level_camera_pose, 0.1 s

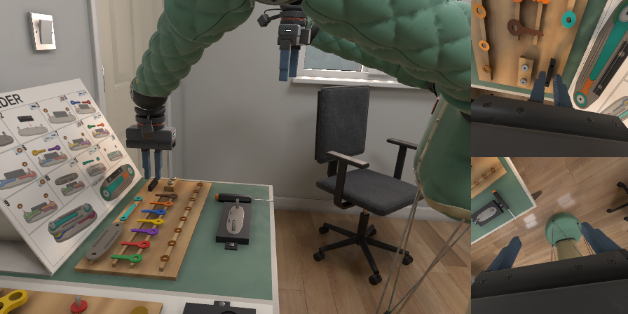R 143 76 916, 0 100 0, 34 0 94, 110. L -196 326 800, 0 100 0, -100 0 8, 16. Base. Camera 1190, 1 32 95, 100 -4 0
R536519479500600500534500594110 L451581450500600500400500508016 B500500500

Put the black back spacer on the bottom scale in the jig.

L451585450
